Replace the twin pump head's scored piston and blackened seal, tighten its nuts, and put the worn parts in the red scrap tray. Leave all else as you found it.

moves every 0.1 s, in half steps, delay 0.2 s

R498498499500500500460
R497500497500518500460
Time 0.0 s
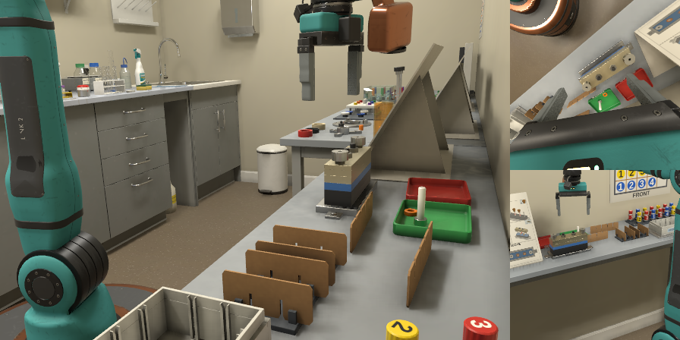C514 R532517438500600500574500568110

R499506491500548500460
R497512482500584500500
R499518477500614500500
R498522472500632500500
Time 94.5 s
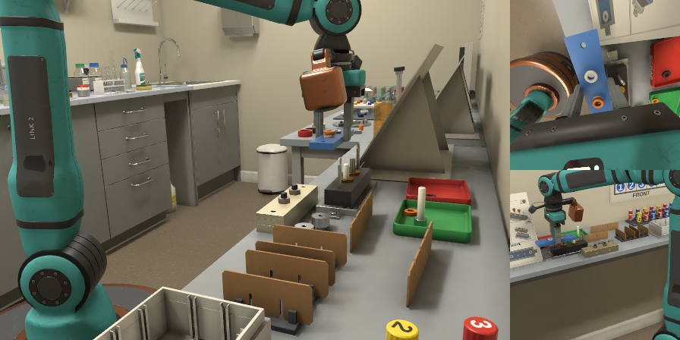C514 R536540464500600500591500458043

R494584519
R496574507
R495558503
R497538501
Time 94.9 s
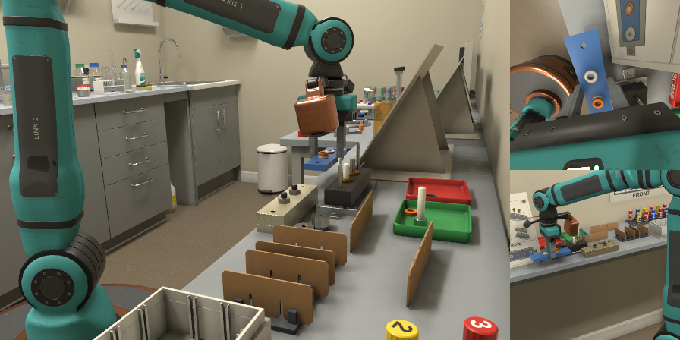C514 R535553472500600500591501458043

hold
hold
hold
R498498499
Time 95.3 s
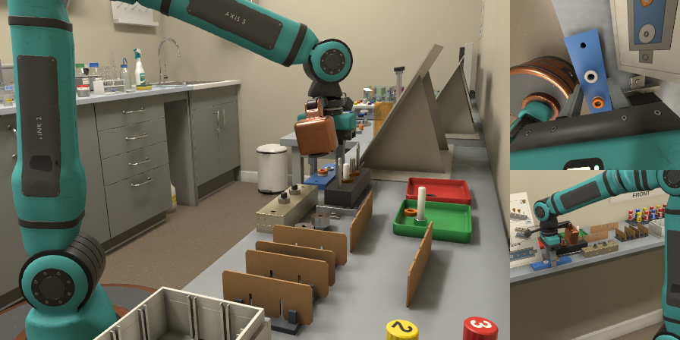C514 R535561472500600501591501458043

hold
hold
R498498499500498500511
hold
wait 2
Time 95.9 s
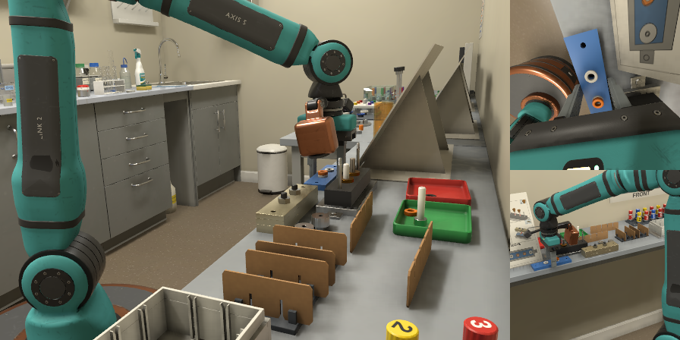C514 R535561472499600500591500458054

R497484501
R497462501
R499432497
R500408494
R504398474501500498483
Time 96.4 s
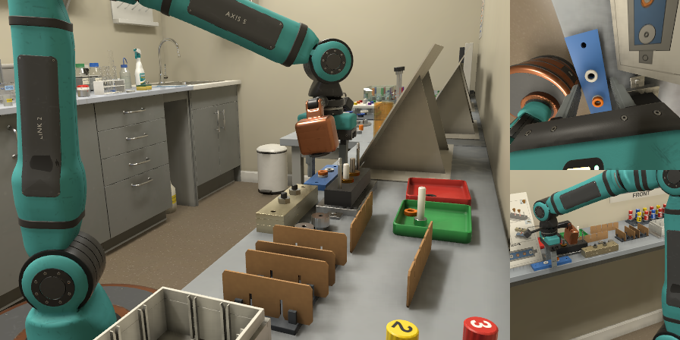C514 R535560472499600500591501459054

R510398447
R517404419
R523414400500500500500
R526432391
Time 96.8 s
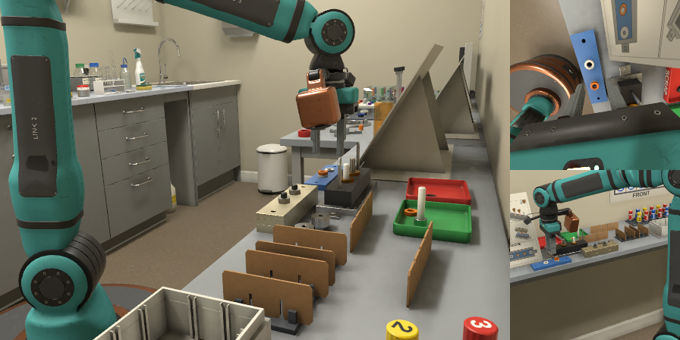C514 R536546469500600500591500459037

R526460389
R522498404
R516538429
R509568459
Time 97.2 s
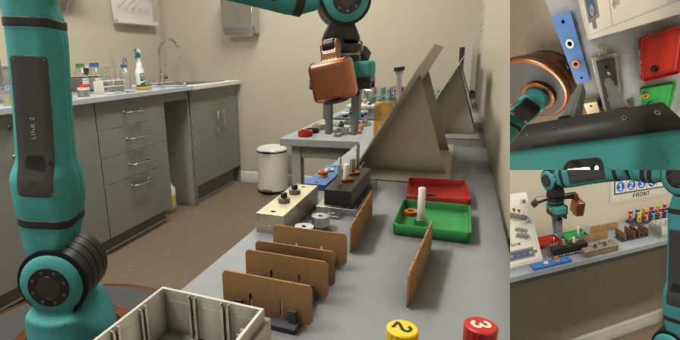C514 R540535454500600501591500459037

R502584480
R498580493
R497566497
R496544499
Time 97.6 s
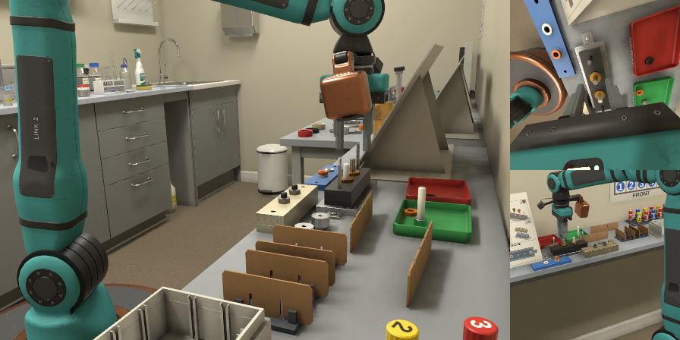C514 R543543445500600501591501459037

hold
R497508501
hold
hold
